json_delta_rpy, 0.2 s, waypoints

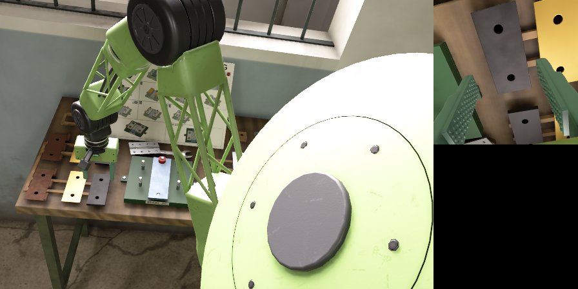R 633 64 66, 0 0 -100, 59 81 0, 65. Base. Camera -124 412 1003, 50 -54 -68, -62 -77 15

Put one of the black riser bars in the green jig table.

{"arm": {"position": {"x": -3.2, "y": 3.2, "z": -19.7}, "rotation": {"roll": 0.1, "pitch": 0.2, "yaw": 0.9}, "grip": 0.66}, "base": {"forward": -0.3, "left": -0.2, "turn_left": 0.1}}
